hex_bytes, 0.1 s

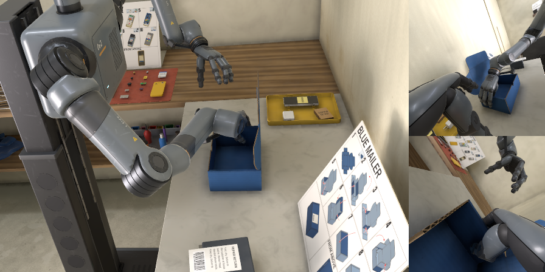R 41 848 1256, 31 91 27, -5 -27 96, 9, tips 15 35 123, 25 61 125, 6 60 124, -14 60 121. L -45 713 1402, 5 87 -50, -65 41 64, 96, tips 17 13 121, 29 -103 124, 6 -107 125, -18 -107 121. Base. Camera 1686, -5 55 83, 100 10 0

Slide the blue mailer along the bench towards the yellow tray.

800800800800800800D697FF7E280080081E8008008278017FF812800800800800800800800000800800800800800800800800800800800800800800800
